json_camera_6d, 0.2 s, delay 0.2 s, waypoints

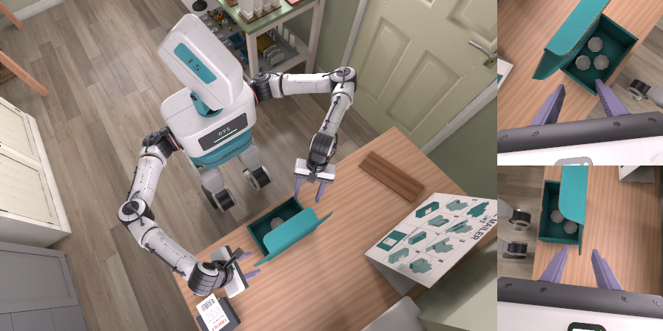R 9 322 877, 46 18 87, 47 78 -41, 50. L 216 115 992, -2 69 73, -97 -18 15, 66. Base. Camera 1954, -9 -40 -91
{"right": {"position": [0.009, 0.322, 0.877], "rotation": [0.751, -0.599, -0.277, 0.472, 0.781, -0.410], "gripper": 0.050}, "left": {"position": [0.216, 0.115, 0.992], "rotation": [-0.235, 0.703, -0.671, -0.972, -0.182, 0.149], "gripper": 0.066}, "base": [0.000, 0.000, 0.000]}

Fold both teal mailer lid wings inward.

{"right": {"position": [0.009, 0.322, 0.877], "rotation": [0.752, -0.596, -0.280, 0.469, 0.783, -0.409], "gripper": 0.050}, "left": {"position": [0.255, 0.098, 0.967], "rotation": [-0.487, 0.600, -0.634, -0.865, -0.429, 0.259], "gripper": 0.060}, "base": [0.000, 0.000, 0.000]}
